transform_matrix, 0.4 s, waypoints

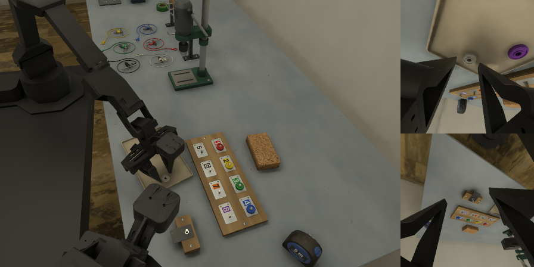R 318 -163 160, 17 20 -96, -77 64 0, 66. L 374 92 28, 26 -32 -91, 78 63 0, 34. Camera 360 -272 612, 18 63 -76, 97 -22 4
right matrix: -0.619 -0.767 0.170 0.318 -0.739 0.642 0.203 -0.163 -0.265 0.000 -0.964 0.160; gripper: 0.066
left matrix: -0.573 0.776 0.264 0.374 0.708 0.631 -0.317 0.092 -0.413 0.005 -0.911 0.028; gripper: 0.034

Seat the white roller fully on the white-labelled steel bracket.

right matrix: -0.618 -0.768 0.171 0.318 -0.740 0.641 0.204 -0.163 -0.267 -0.001 -0.964 0.160
left matrix: -0.576 0.772 0.269 0.376 0.703 0.636 -0.319 0.091 -0.417 0.005 -0.909 0.019; gripper: 0.028
